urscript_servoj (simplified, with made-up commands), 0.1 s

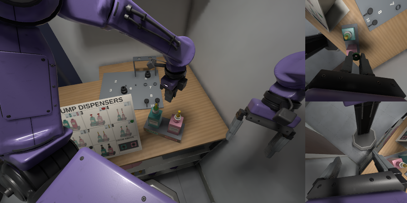R joints 162 -4 14 109 35 -97 42, 362 -146 312, -48 0 -88, 0 100 0, 94. L joints 154 8 24 110 -6 -59 -51, 458 131 257, 0 0 -100, 99 -17 0, 23. Torso joints 773. Base. Head 28 54. Camera 115 34 700, 52 27 -81, 46 -89 0
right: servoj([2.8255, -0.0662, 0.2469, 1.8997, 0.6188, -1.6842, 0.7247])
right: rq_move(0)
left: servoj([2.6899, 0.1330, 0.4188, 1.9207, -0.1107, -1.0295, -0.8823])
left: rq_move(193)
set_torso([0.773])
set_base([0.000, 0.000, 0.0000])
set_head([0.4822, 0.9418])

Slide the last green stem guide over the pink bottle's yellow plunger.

right: servoj([2.8256, -0.0668, 0.2479, 1.8991, 0.6197, -1.6840, 0.7256])
left: servoj([2.6861, 0.0635, 0.5243, 1.9279, -0.0829, -1.0198, -0.8513])
left: rq_move(209)
